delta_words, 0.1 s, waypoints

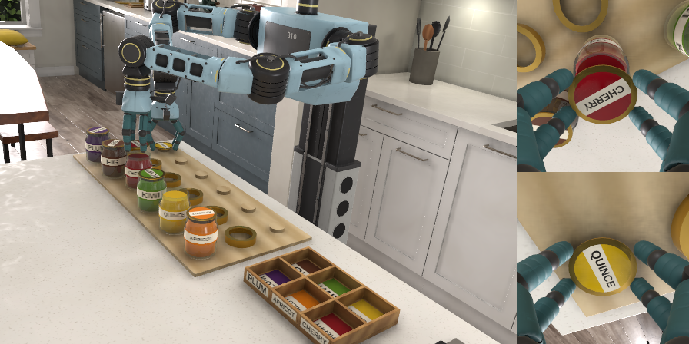R -236 547 1486, 0 100 0, -97 0 -24, 49, tips 19 -32 132, 19 33 132, -19 33 132, -19 -34 131. L -258 449 1217, 0 100 -1, 8 -1 -100, 48, tips 19 32 131, 19 -32 131, -19 -32 131, -19 32 131. Base. Camera 576, 3 38 92, 100 -9 0

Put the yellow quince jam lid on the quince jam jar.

R left 25 up 62 away 5 tipaway 0 close 4t500501499i500498500m500498500r500502500 L right 1 away 2 tipaway 0 close 1t500500500i500501500m500502500r500499500 B500500501
